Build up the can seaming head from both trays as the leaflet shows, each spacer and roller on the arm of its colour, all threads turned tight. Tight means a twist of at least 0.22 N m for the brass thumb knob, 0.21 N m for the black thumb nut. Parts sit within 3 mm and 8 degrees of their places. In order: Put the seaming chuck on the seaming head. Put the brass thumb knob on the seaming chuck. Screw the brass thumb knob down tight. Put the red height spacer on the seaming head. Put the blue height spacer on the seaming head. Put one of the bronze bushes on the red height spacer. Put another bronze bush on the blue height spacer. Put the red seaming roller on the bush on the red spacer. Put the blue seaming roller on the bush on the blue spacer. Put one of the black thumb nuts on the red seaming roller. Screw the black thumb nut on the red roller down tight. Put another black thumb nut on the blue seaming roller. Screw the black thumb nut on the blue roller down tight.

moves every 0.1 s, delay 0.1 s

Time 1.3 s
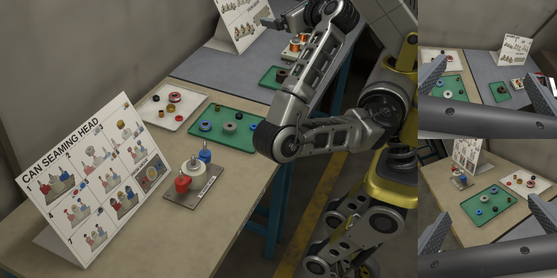C540 R581672604418534454448491585110e674705617 L541618512458531585583474550110e531652426

hold
B501500495
B504500483
B507500466
B511499451
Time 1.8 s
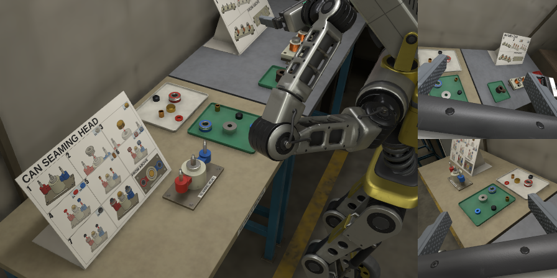C540 R585672607416534458453491588110e679705616 L540618518462531587585474546110e526652432

R501500501 L500500502 B513499440
B515499434
B515499432
B514499436
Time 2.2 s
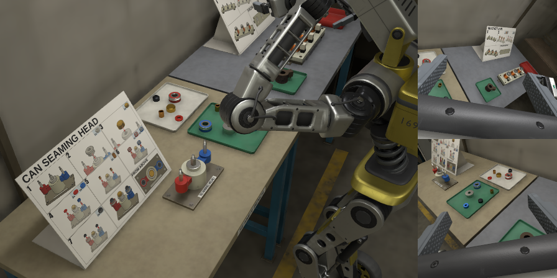C540 R601672618409534475470491595110e695706608 L540618539480531593592474529110e510652458

B511500445
B509500458
B506500474
B502500490
